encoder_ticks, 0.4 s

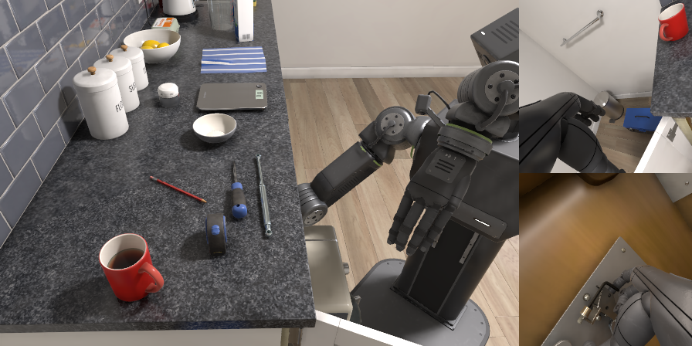R joints 39 21 9 40 92 -59 0, 674 -294 312, 25 96 -12, 95 -27 -16, 43, tips 13 2 99, 13 79 100, 5 37 62, -8 34 56, -18 33 50. L joints 155 13 -117 90 119 -72 65, 468 -5 728, 0 0 -100, -100 0 0, 81, tips 13 10 103, 18 -89 104, 3 -90 105, -11 -90 102, -24 -88 86. Torso joints 530. Camera 893 98 1133, -55 -53 -64, -69 72 0
2492,2287,2156,2498,3091,1372,2051,43,13,2,99,13,79,100,5,37,62,-8,34,56,-18,33,50,3815,2195,714,3067,3403,1226,2793,81,13,10,103,18,-89,104,3,-90,105,-11,-90,102,-24,-88,86,530

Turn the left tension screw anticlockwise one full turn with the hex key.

2481,2294,2159,2518,3092,1366,2057,40,13,2,99,13,74,100,5,37,63,-8,34,56,-18,32,50,3817,2195,715,3069,3404,1225,2794,81,13,10,103,18,-89,104,3,-90,105,-11,-90,102,-24,-88,86,530
